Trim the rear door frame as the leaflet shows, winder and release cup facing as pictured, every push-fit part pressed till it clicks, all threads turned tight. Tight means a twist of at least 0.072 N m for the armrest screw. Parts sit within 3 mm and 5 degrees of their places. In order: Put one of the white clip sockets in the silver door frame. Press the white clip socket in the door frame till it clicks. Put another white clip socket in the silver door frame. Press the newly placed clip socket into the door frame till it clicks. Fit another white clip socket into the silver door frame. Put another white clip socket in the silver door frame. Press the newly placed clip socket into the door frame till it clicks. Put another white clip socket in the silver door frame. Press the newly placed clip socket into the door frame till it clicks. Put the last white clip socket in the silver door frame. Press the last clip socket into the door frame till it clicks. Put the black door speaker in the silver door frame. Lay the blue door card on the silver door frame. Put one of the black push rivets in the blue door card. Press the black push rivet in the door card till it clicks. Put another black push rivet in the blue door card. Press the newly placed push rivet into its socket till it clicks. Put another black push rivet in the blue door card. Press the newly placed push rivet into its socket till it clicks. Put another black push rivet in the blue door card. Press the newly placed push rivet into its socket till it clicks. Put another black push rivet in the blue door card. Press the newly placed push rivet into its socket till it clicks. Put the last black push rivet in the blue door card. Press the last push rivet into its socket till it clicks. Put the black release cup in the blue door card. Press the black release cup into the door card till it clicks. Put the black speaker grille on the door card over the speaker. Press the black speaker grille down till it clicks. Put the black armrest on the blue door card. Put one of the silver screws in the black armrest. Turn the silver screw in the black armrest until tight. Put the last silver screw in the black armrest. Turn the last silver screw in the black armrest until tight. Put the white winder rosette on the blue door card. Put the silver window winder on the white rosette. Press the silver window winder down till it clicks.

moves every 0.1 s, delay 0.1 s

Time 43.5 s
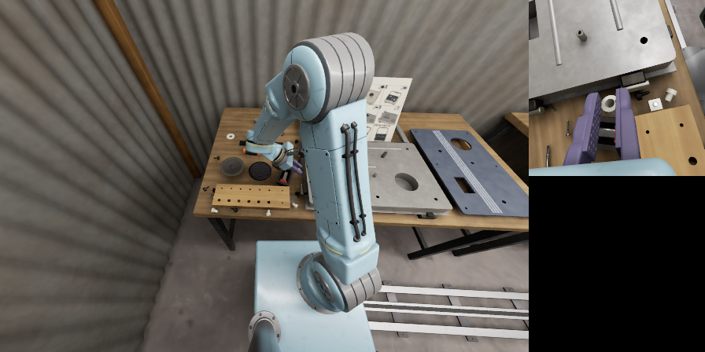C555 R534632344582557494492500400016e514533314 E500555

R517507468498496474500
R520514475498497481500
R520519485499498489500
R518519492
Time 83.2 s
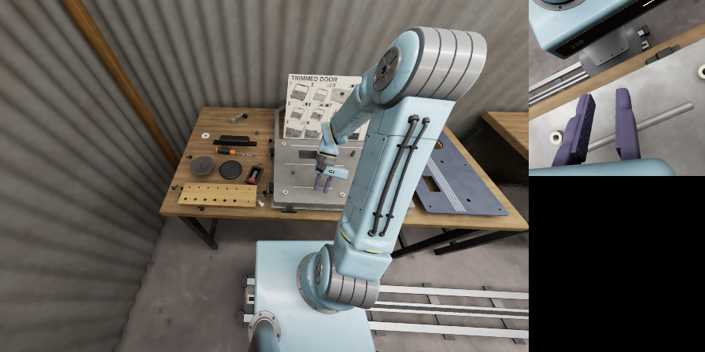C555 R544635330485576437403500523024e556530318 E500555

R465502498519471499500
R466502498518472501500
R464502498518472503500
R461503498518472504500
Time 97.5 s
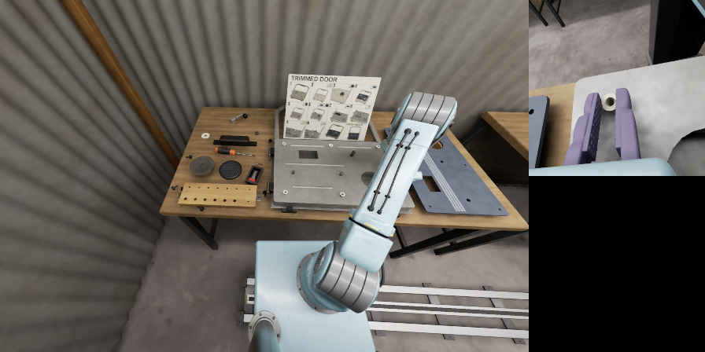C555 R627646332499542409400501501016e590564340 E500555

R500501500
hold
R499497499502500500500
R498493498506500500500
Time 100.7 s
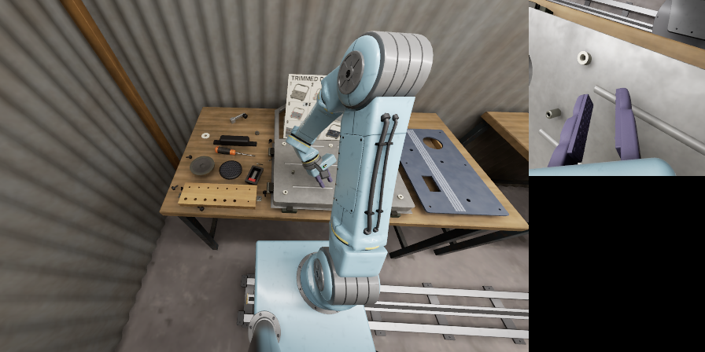C555 R548640339555576465424529442026e538531320 E500555

R432500509512485498500
R433500510513485499500
R432499510513485500500e465505494
R433499509513485500500e466507496
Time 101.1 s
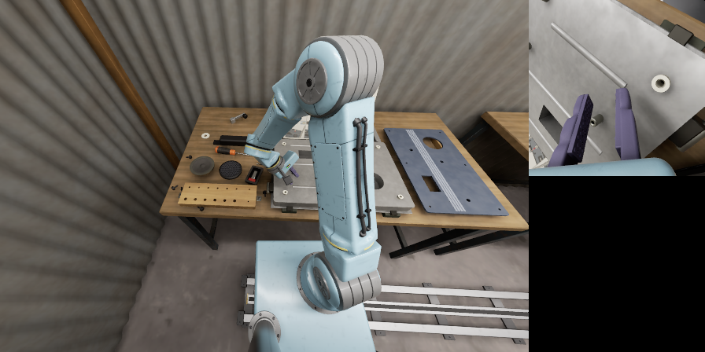C555 R518640342561579493439542433026e522532317 E500555

R431500509513485500500e462510495
R431500509513486500500
R432499510513487501500
R433499509513487501500
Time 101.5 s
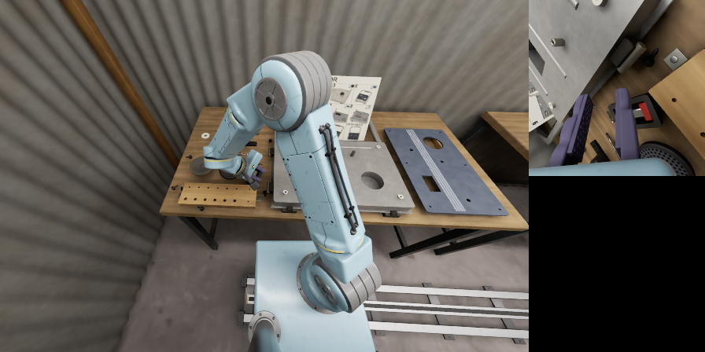C555 R491639345560578519452554431026e509536314 E500555

R432499509514487501500
R430499510514487502500
R432498509513488503500
R431498510513488504500
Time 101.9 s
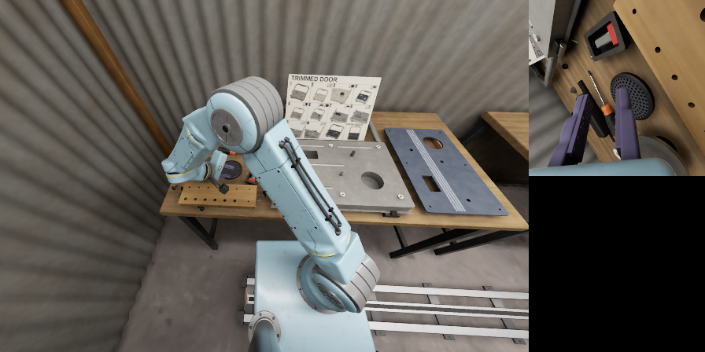C555 R461639348551573545463566435026e492543309 E500555

R432499509513488504500e466525490
R444501508511490503500
R457503507509493503500
R476504505505496502500
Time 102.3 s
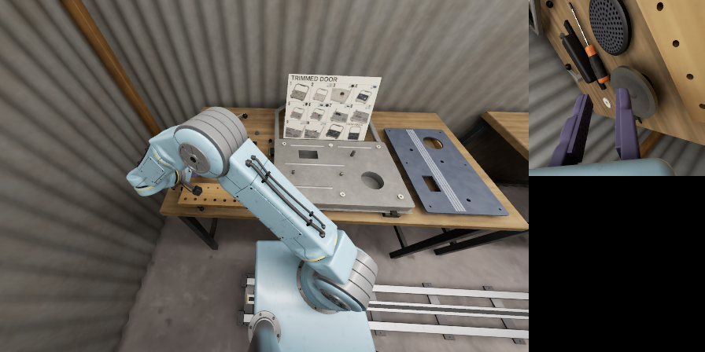C555 R434638350539566564469575442026e477553304 E500555

R491505503502498501500
R498504502501499500500
hold
hold
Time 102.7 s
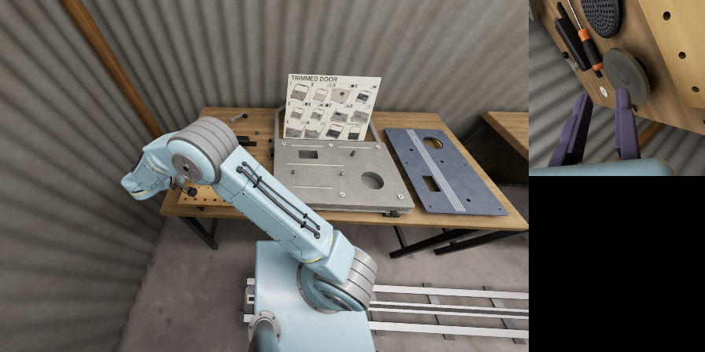C555 R429640351536564567470577443026e473557302 E500555

hold
hold
hold
R501501501
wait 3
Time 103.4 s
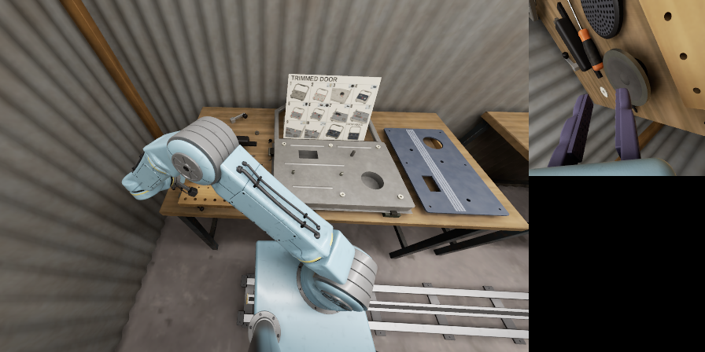C555 R429640351536564567470577443026e473557303 E500555

R495507502
R490515506
R485523509
R483527511
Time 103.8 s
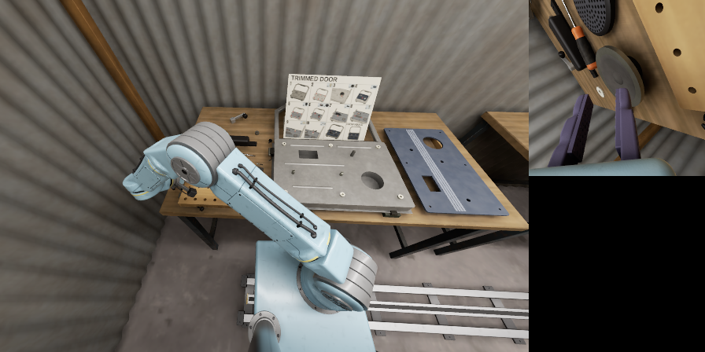C555 R426646353536564567470577443026e469563304 E500555

R485528512
R490524513
R498518512
R504510512500500500492
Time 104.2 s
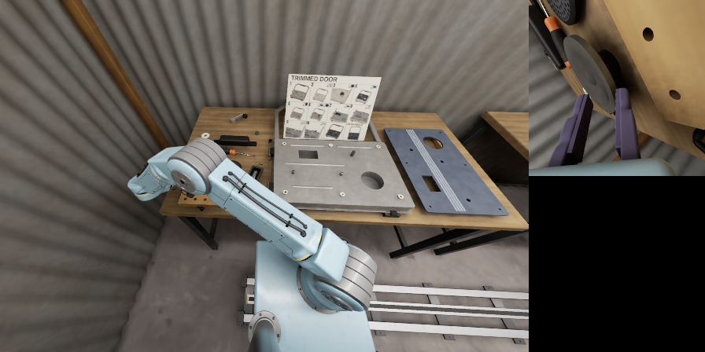C555 R421656358536564567470577443026e465573306 E500555

R505499510
R505491509
R505487508
R505487509500500500493
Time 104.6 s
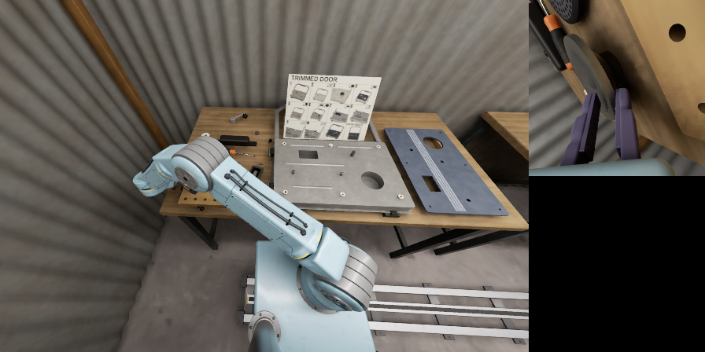C555 R423655362536564567470577443018e466574308 E500555

R505488509
R506488509
R506489510
R505491510e507495507
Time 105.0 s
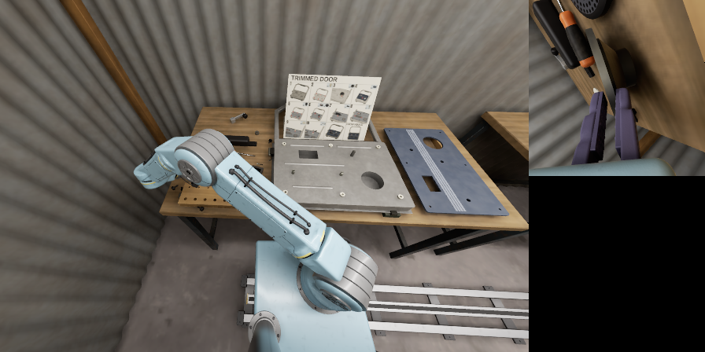C555 R425649366536564567470576443011e469570310 E500555

R504493508
R503496505
hold
hold
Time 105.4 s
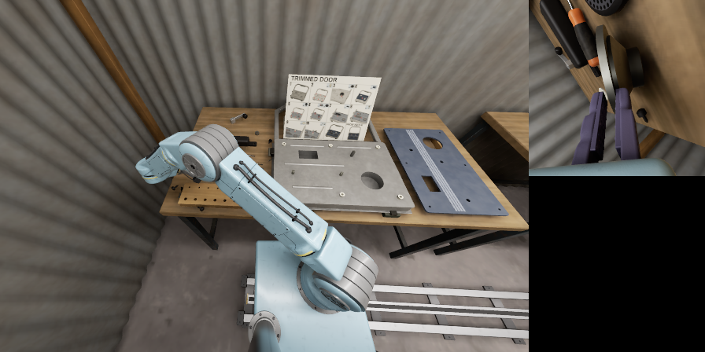C555 R427647369536564567470576443011e471568312 E500555

R500499500501500500489
hold
hold
hold
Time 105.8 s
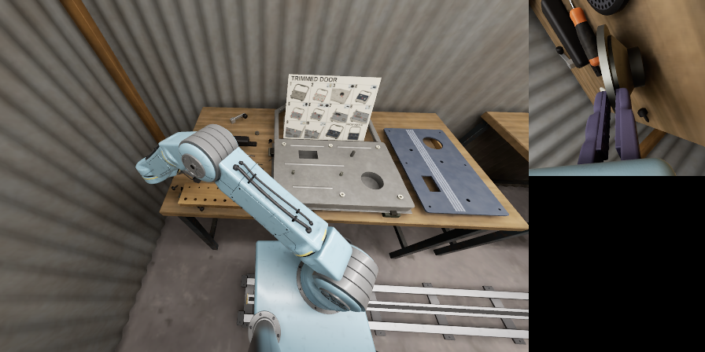C555 R427647369536564568470577444007e471568311 E500555

hold
hold
R500491500
R501479500
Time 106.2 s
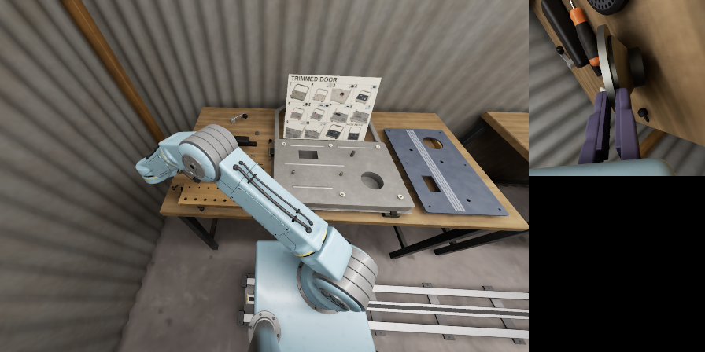C555 R427647369537564568470577444007e471568311 E500555

R509466499500501500500
R520460497501503500500
R537459496502506499500
R551463494502508498500
